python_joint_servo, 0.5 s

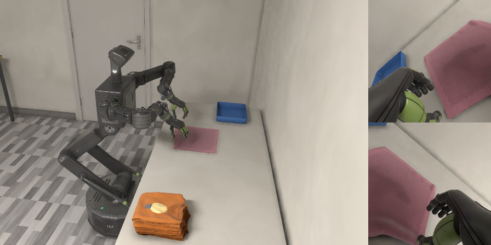R joints 106 41 -108 133 49 -80 99, 436 -115 858, 12 0 -99, 99 -1 12, 53, tips 15 15 124, 21 82 125, 4 83 126, -13 82 122, -28 83 110. L joints 103 47 -102 139 52 -84 97, 401 130 865, 7 -1 -100, -100 0 -7, 43, tips 15 -18 124, 21 -76 125, 4 -76 125, -12 -76 122, -28 -78 109. Torso joints 287. Base. Camera 655 -1739 1827, -10 88 -47, 99 14 4
right.servo_j([1.849, 0.717, -1.889, 2.314, 0.859, -1.394, 1.729])
right.gripper.move(0.053)
right.move_thumb(0.015, 0.015, 0.124)
right.move_index(0.021, 0.082, 0.125)
right.move_middle(0.004, 0.083, 0.126)
right.move_ring(-0.013, 0.082, 0.122)
right.move_little(-0.028, 0.083, 0.110)
left.servo_j([1.797, 0.814, -1.782, 2.425, 0.914, -1.468, 1.686])
left.gripper.move(0.043)
left.move_thumb(0.015, -0.018, 0.124)
left.move_index(0.021, -0.076, 0.125)
left.move_middle(0.004, -0.076, 0.125)
left.move_ring(-0.012, -0.076, 0.122)
left.move_little(-0.028, -0.078, 0.109)
torso.move(0.287)
base.move(0.000, 0.000, 0.000)

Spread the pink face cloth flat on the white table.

right.servo_j([1.816, 0.701, -1.919, 2.173, 0.934, -1.303, 1.653])
right.gripper.move(0.043)
right.move_thumb(0.015, 0.018, 0.124)
right.move_index(0.021, 0.075, 0.125)
right.move_middle(0.004, 0.076, 0.126)
right.move_ring(-0.013, 0.076, 0.122)
right.move_little(-0.028, 0.078, 0.110)
left.servo_j([1.803, 0.815, -1.778, 2.425, 0.922, -1.469, 1.683])
left.move_index(0.021, -0.075, 0.125)
left.move_ring(-0.012, -0.077, 0.122)
torso.move(0.285)
